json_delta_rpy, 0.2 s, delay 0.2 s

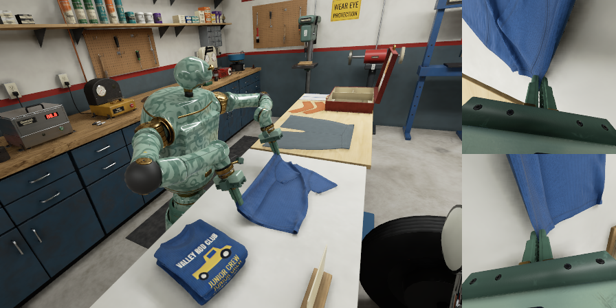R 443 -194 71, 35 0 -94, 94 -1 35, 4. L 446 240 71, 35 -1 -94, -94 0 -35, 4. Base. Camera 790 -806 631, -46 77 -45, 88 47 -8

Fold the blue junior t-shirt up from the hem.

{"right": {"position": {"x": -10.6, "y": 0.3, "z": -8.5}, "rotation": {"roll": -0.1, "pitch": 0.9, "yaw": 0.0}, "grip": 0.00}, "left": {"position": {"x": -10.7, "y": -0.6, "z": -8.3}, "rotation": {"roll": -0.1, "pitch": 0.4, "yaw": 0.0}, "grip": 0.06}}
